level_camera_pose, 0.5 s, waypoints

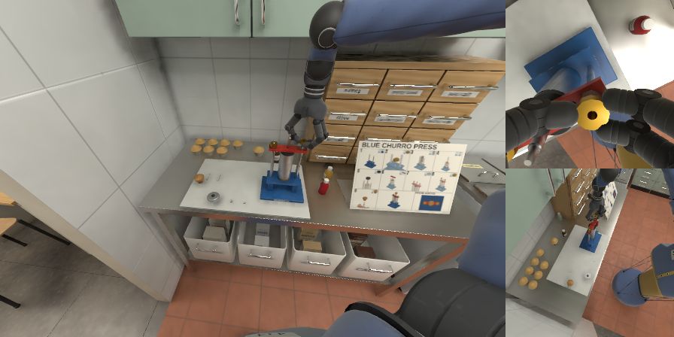R 192 350 561, 0 100 -1, 77 0 -63, 16, tips 0 -21 158, 15 20 160, -15 17 160. Base. Head -14 40. Camera 632, 0 65 76, 100 0 0
R548587390500600499577500437016t500500500i500500500m500500500 B500500500 E500500

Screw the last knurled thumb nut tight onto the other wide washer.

R548590391500600500575500433001t500509496i500491496m500493497 B500500501
